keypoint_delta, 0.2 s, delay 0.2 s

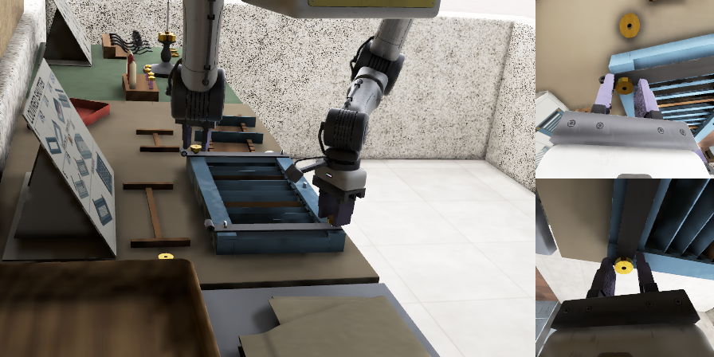R 180 546 1259, 0 100 0, -58 0 82, 33. L -121 543 1609, 0 100 0, 99 0 -17, 33. Base. Camera 1412, 3 36 93, 100 -9 0

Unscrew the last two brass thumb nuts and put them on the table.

R500500500463500490536500509 L501500500480500468518500533 B500500500
